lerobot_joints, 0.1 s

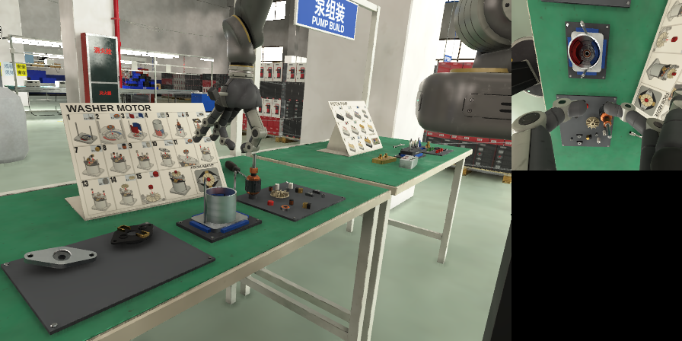R joints -13 39 -28 112 21 42 -28, 560 -91 165, 2 0 -100, 95 -32 2, 26, tips 0 -28 158, 30 125 157, 0 22 160, -30 125 157. Torso joints 880. Base. Camera 184 688 328, 37 -90 -24, -92 -39 5
{"j1.pos": -13.0, "j2.pos": 39.3, "j3.pos": -28.4, "j4.pos": 111.6, "j5.pos": 20.6, "j6.pos": 41.6, "j7.pos": -27.7, "grip.pos": 17, "thumb_x.pos": 0.0, "thumb_y.pos": -28.0, "thumb_z.pos": 158.0, "index_x.pos": 30.3, "index_y.pos": 124.7, "index_z.pos": 157.0, "middle_x.pos": 0.0, "middle_y.pos": 21.5, "middle_z.pos": 160.4, "ring_x.pos": -30.3, "ring_y.pos": 124.5, "ring_z.pos": 157.0, "t1.pos": 879.8, "forward.pos": 0.0, "left.pos": 0.0, "turn_left.pos": 0.0}

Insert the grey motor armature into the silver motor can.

{"j1.pos": -11.3, "j2.pos": 39.5, "j3.pos": -28.3, "j4.pos": 111.1, "j5.pos": 20.3, "j6.pos": 41.8, "j7.pos": -29.0, "grip.pos": 10, "thumb_x.pos": 0.0, "thumb_y.pos": -24.7, "thumb_z.pos": 156.6, "index_x.pos": 30.3, "index_y.pos": 123.3, "index_z.pos": 158.6, "middle_x.pos": 0.0, "middle_y.pos": 16.6, "middle_z.pos": 157.9, "ring_x.pos": -30.3, "ring_y.pos": 122.0, "ring_z.pos": 159.1, "t1.pos": 879.8, "forward.pos": 0.0, "left.pos": 0.0, "turn_left.pos": 0.0}
